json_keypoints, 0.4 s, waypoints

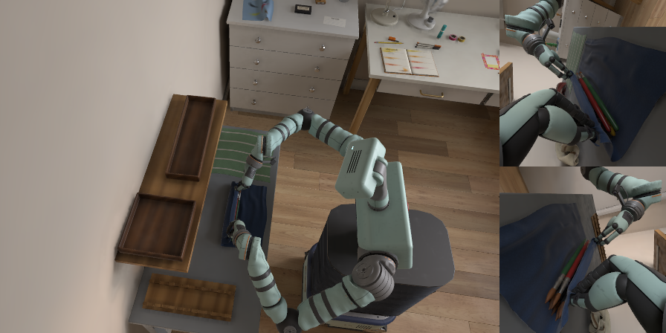R 606 -108 849, 49 3 -87, 6 100 7, 0, tips 12 32 105, 16 43 106, 3 42 105. L 610 89 851, 50 -5 -87, -3 100 -8, 0, tips 12 -32 105, 18 -43 106, 3 -42 105. Base. Camera 523 629 2111, 3 -55 -83, -99 -12 4
{"right": {"points": [546.5, -111.8, 953.0, 605.1, -118.0, 847.9, 606.4, -98.1, 849.4], "thumb": [11.5, 32.0, 105.2], "index": [16.0, 43.2, 105.7], "middle": [3.3, 41.7, 105.0]}, "left": {"points": [550.2, 95.4, 954.6, 609.4, 99.1, 849.8, 610.0, 79.2, 851.3], "thumb": [12.1, -32.5, 105.0], "index": [18.1, -43.0, 105.8], "middle": [3.4, -41.6, 105.1]}, "base": [0.0, 0.0, 0.000]}

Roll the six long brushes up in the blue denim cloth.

{"right": {"points": [531.8, -108.5, 934.5, 594.4, -117.4, 832.0, 595.5, -97.5, 832.9], "thumb": [14.3, 50.8, 98.3], "index": [16.2, 32.0, 101.4], "middle": [3.4, 38.1, 103.2]}, "left": {"points": [534.6, 92.9, 935.2, 598.9, 99.1, 833.6, 599.3, 79.1, 834.6], "thumb": [14.2, -49.4, 98.5], "index": [16.6, -31.9, 101.0], "middle": [4.3, -36.6, 102.8]}}
